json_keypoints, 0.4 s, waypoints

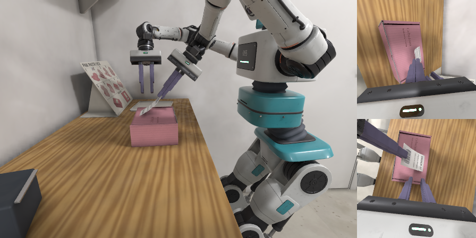R 539 -33 154, -3 38 -93, 100 7 0, 28. L 474 50 148, 64 4 -77, 77 6 64, 0. Base. Camera 422 812 290, -2 -95 -30, -100 2 -1
{"right": {"points": [541.9, -78.4, 264.6, 514.9, -34.8, 153.5, 562.8, -31.2, 153.6]}, "left": {"points": [397.5, 45.1, 240.5, 481.6, 51.1, 154.5, 466.2, 49.9, 141.8]}, "base": [0.0, 0.0, 0.000]}

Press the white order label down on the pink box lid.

{"right": {"points": [541.2, -14.0, 239.3, 514.2, 29.6, 128.2, 562.1, 33.2, 128.3]}, "left": {"points": [387.3, 43.8, 215.2, 471.7, 50.1, 129.5, 456.3, 49.0, 116.7]}}
